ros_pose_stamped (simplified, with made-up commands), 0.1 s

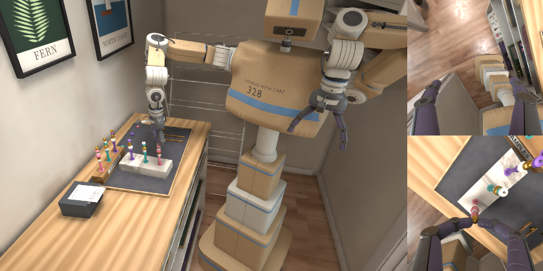R 384 -356 170, 0 0 -100, -42 -91 0, 7, tips 0 -12 130, 0 11 131. L 334 238 419, 0 0 -100, 0 -100 0, 126, tips 0 75 146, 0 -74 147. Base. Camera 1030 307 806, -70 -46 -54, -57 82 4
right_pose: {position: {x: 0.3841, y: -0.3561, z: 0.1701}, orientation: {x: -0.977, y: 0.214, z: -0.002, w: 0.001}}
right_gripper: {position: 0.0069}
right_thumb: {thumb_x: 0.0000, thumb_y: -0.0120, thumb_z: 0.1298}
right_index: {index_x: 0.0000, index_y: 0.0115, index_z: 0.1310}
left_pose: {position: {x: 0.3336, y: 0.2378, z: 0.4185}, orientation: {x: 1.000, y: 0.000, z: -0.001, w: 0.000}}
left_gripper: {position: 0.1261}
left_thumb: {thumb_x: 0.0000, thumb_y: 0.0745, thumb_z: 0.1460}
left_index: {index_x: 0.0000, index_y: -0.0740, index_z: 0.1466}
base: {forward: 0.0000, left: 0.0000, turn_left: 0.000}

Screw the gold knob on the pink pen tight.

right_pose: {position: {x: 0.3841, y: -0.3563, z: 0.1667}, orientation: {x: -0.900, y: 0.436, z: -0.001, w: 0.000}}
right_gripper: {position: 0.0000}
right_thumb: {thumb_x: 0.0000, thumb_y: 0.0108, thumb_z: 0.1116}
right_index: {index_x: 0.0000, index_y: -0.0227, index_z: 0.0999}
left_pose: {position: {x: 0.3338, y: 0.2376, z: 0.4184}, orientation: {x: 1.000, y: 0.000, z: -0.002, w: 0.000}}
